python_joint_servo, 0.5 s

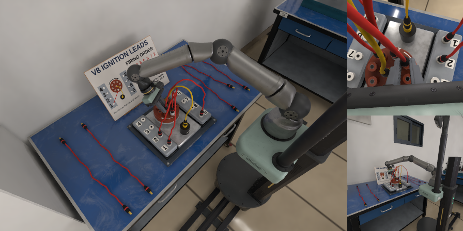R joints -14 63 47 60 -25 102 -148, 473 341 958, -52 -23 -82, -40 92 0, 15. Torso joints 526. Base. Camera 12 725 1768, 41 -39 -82, -69 -72 0
arm.servo_j([-0.250, 1.102, 0.823, 1.055, -0.436, 1.778, -2.587])
arm.gripper.move(0.015)
torso.move(0.526)
base.move(0.000, 0.000, 0.000)

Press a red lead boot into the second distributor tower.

arm.servo_j([-0.252, 1.110, 0.820, 1.062, -0.440, 1.763, -2.584])
arm.gripper.move(0.000)
